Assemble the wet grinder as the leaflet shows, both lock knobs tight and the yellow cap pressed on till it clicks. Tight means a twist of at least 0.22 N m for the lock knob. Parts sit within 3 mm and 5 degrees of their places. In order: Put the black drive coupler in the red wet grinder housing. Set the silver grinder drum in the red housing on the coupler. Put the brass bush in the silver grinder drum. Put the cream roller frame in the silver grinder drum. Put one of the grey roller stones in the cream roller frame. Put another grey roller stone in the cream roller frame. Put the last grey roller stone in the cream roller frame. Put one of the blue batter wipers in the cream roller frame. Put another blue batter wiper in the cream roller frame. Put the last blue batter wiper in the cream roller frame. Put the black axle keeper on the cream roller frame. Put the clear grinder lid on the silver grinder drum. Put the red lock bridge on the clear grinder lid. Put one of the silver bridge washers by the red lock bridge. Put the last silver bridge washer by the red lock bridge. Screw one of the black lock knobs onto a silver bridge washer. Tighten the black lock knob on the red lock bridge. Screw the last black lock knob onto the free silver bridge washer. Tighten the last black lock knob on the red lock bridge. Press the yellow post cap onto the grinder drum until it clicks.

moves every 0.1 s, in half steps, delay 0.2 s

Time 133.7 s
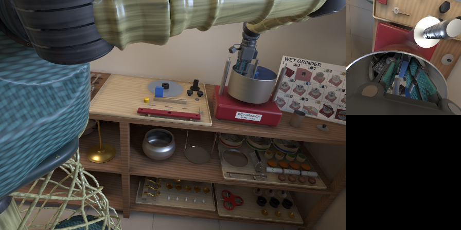C533 R593596501500600500511500599024e582500387

R497474501
R500450500
R500424500
R496406500
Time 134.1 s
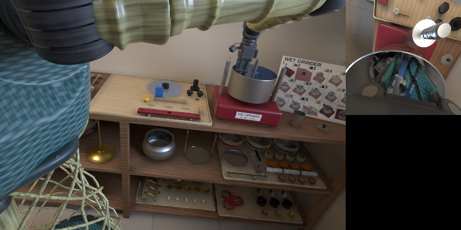C533 R593594501500600500511500599024e582499387

R488398501
R468408502500500500503
R438428508
R413454509498498499500
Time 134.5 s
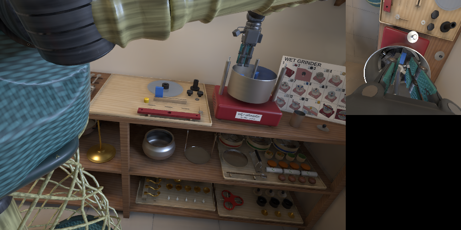C533 R592575501500600500511500599024e581490384

R401482512
R397512510499498502505
R402534510499498502500
R407548508
